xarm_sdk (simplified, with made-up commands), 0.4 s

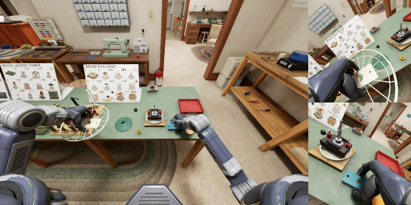R 474 -142 25, 0 21 -98, 100 1 0, 35, tips 15 21 124, 24 71 125, 7 71 125, -10 42 56, -22 42 51. L 383 309 194, 0 -6 -100, -100 0 0, 33, tips 15 -14 124, 16 -79 125, 6 -45 63, -10 -42 56, -22 -42 51. Base. Head 0 45. Camera 106 -7 609, 71 0 -70, 0 -100 -1
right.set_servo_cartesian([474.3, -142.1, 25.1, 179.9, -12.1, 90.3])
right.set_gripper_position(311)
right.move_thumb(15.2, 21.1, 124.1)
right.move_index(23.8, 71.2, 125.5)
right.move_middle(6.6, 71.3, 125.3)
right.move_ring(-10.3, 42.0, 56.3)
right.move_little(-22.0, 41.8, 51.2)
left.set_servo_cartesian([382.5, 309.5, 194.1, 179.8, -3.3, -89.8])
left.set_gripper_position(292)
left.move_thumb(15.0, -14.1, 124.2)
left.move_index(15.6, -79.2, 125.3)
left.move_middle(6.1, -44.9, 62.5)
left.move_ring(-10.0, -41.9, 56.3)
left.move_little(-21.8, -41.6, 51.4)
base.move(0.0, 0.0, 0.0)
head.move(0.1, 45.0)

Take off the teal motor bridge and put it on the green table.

right.set_servo_cartesian([473.9, -142.3, 24.0, 180.0, -12.1, 90.3])
right.set_gripper_position(345)
right.move_thumb(15.6, 18.4, 124.3)
right.move_index(23.7, 73.5, 125.7)
right.move_middle(6.2, 73.3, 125.3)
right.move_ring(-10.5, 42.1, 56.0)
right.move_little(-21.3, 41.0, 50.8)
left.set_servo_cartesian([382.5, 309.5, 194.6, 179.8, -3.4, -89.8])
left.set_gripper_position(158)
left.move_thumb(16.0, -28.3, 122.5)
left.move_index(16.4, -64.2, 123.3)
left.move_middle(6.1, -44.9, 62.4)
left.move_ring(-10.4, -41.4, 56.8)
left.move_little(-21.3, -41.2, 51.7)
base.move(-0.1, 0.0, 0.0)
head.move(0.0, 45.0)
